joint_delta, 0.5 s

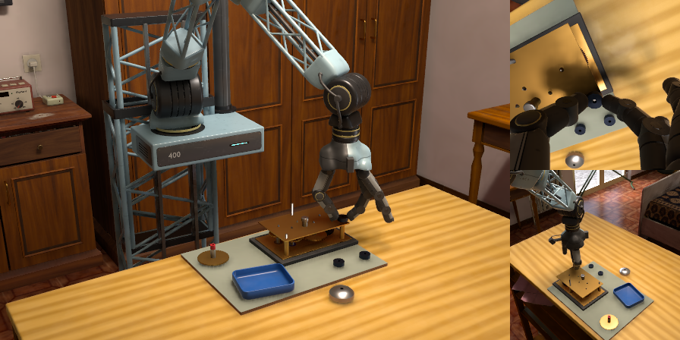R joints 7 34 28 103 -20 48 -36, 694 159 88, 0 1 -100, 41 91 0, 18, tips 0 -22 175, 30 97 175, 0 19 178, -30 99 175. Torso joints 469. Camera 1799 -636 699, -83 43 -35, 46 89 -1

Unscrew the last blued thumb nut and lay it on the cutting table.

R599540639499397531023484t500507497i500497501m500488496r500497501
